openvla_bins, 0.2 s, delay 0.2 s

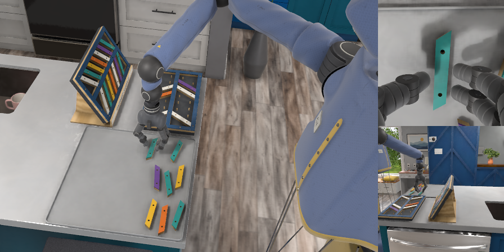R -149 69 1664, -6 73 68, 98 17 -10, 26, tips 0 -25 176, 15 23 178, -15 24 178. Base. Camera 2149, 6 -74 -67

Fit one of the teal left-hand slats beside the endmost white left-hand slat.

128 132 131 128 128 128 45 128 128 128 128 128 128 128 128 128 128 128 128
